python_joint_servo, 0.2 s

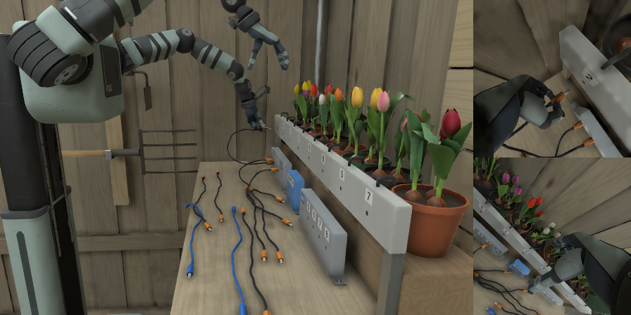R joints 131 -12 73 61 76 -12 -16, 550 81 1210, 0 0 -100, 100 0 0, 81, tips 13 -10 103, 18 89 104, 3 90 105, -11 90 102. L joints 118 44 24 75 36 -13 49, 591 436 953, 41 -48 -77, 0 -85 52, 2, tips 17 -28 90, 15 -47 92, 6 -38 52, -9 -37 47. Torso joints 799. Base. Camera 405 -891 1198, 5 96 -26, 100 -6 -1
right.servo_j([2.293, -0.209, 1.275, 1.061, 1.332, -0.215, -0.286])
right.gripper.move(0.081)
right.move_thumb(0.013, -0.010, 0.103)
right.move_index(0.018, 0.089, 0.104)
right.move_middle(0.003, 0.090, 0.105)
right.move_ring(-0.011, 0.090, 0.102)
left.servo_j([2.058, 0.773, 0.420, 1.307, 0.632, -0.223, 0.849])
left.gripper.move(0.002)
left.move_thumb(0.017, -0.028, 0.090)
left.move_index(0.015, -0.047, 0.092)
left.move_middle(0.006, -0.038, 0.052)
left.move_ring(-0.009, -0.037, 0.047)
torso.move(0.799)
base.move(0.000, 0.000, 0.000)

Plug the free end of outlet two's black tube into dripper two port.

right.servo_j([2.293, -0.209, 1.274, 1.060, 1.331, -0.215, -0.287])
left.servo_j([2.031, 0.742, 0.419, 1.238, 0.614, -0.284, 0.807])
left.gripper.move(0.000)
left.move_thumb(0.017, -0.040, 0.084)
left.move_index(0.019, -0.034, 0.084)
